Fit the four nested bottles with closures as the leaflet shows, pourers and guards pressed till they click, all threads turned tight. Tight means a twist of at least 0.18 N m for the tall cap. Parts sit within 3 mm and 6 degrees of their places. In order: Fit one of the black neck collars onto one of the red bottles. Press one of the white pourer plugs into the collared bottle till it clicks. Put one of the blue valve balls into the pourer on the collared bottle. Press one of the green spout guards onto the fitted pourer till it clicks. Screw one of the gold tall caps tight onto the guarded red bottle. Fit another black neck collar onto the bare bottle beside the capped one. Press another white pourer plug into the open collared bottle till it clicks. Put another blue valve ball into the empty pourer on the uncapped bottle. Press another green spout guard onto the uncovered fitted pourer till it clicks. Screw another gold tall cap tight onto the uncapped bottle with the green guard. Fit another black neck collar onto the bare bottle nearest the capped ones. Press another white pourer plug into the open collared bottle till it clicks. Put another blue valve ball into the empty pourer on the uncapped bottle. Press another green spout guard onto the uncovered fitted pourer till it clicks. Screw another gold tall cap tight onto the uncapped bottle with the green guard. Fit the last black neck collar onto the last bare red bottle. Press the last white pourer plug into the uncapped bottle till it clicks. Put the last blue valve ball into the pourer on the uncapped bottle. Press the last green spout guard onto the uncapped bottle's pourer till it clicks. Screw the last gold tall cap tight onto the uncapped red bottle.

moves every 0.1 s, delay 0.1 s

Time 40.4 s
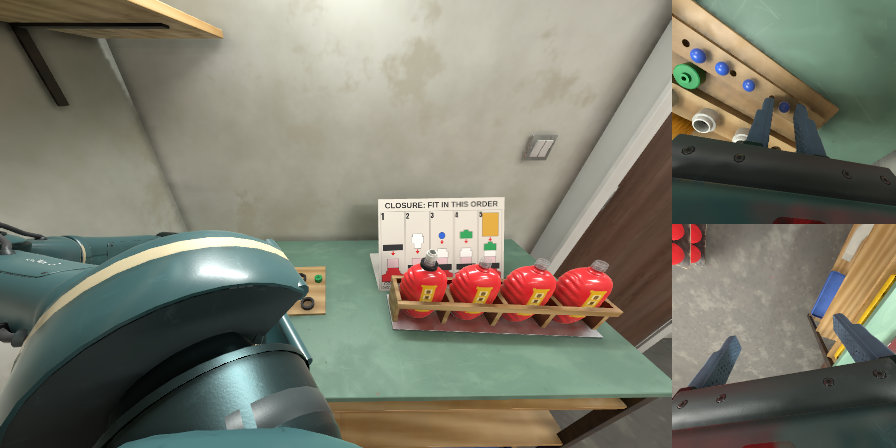C533 R613563217500600501445500583110e589502146 L399640361500600500409500458025e397545298 E556532

L500503500e500504499
hold
hold
hold
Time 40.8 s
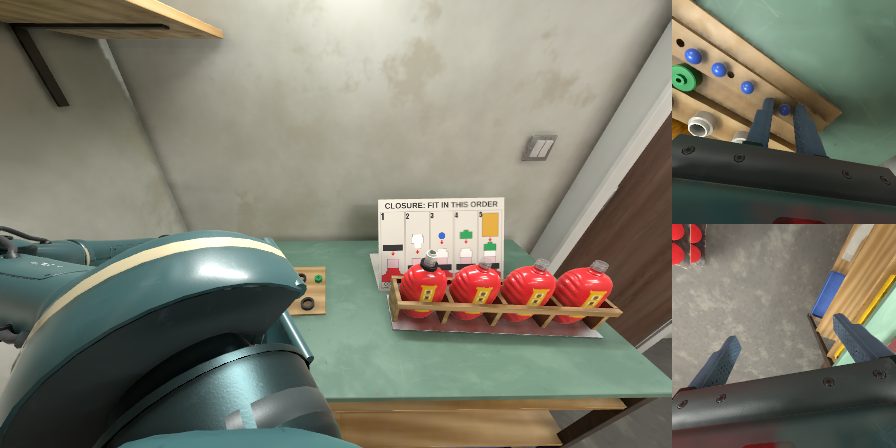C533 R613563217500600501445500583110e589502146 L399642361500600500409500458025e397546298 E556532

L500500500500500500485
hold
hold
hold
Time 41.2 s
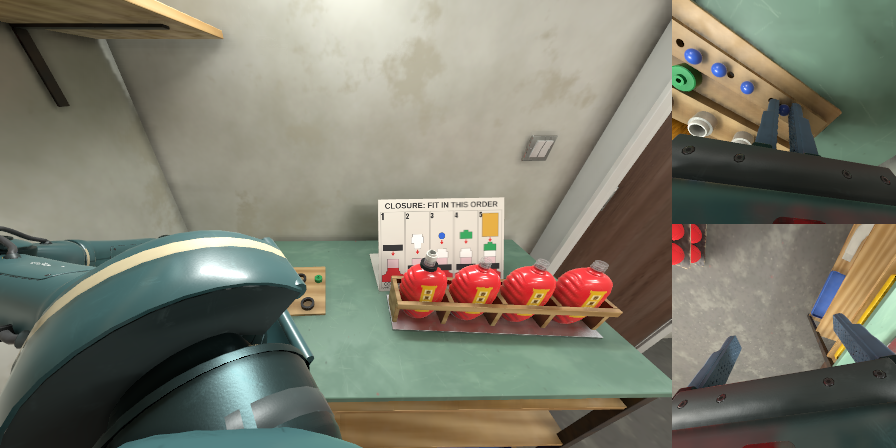C533 R613563217500600501445500583110e589502146 L399642361500600500409500458013e397546298 E556532

hold
L500500500500500500497
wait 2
L500488500
L502475500
L516469499
L532469499e499484493
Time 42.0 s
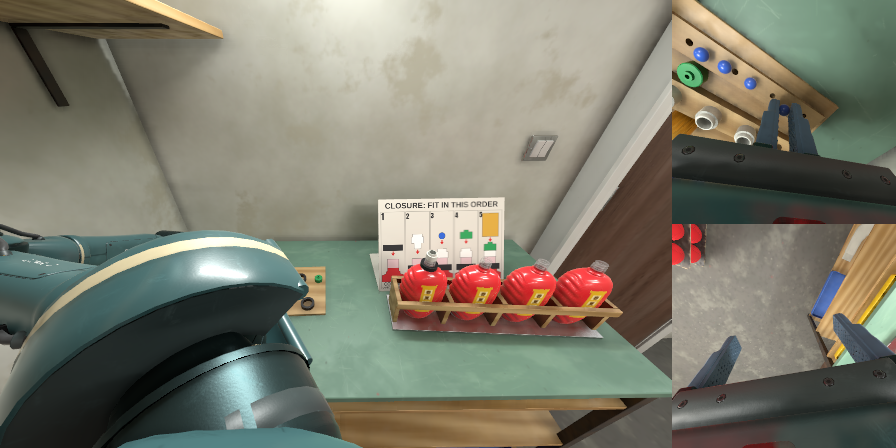C533 R613563217500600501445500583110e589502146 L400635361500600500409500458013e396541296 E556532

L543470499
L548472499
L551475499
L552477499e503494510
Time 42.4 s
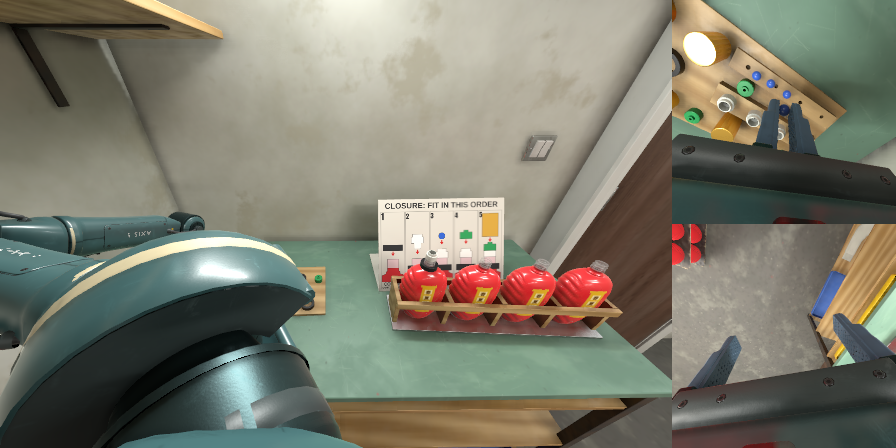C533 R613563217500600501445500583110e589502146 L418622361500600500409500458013e397534297 E556532

L552478499
L553479500
L553480499
L553481499e508502525
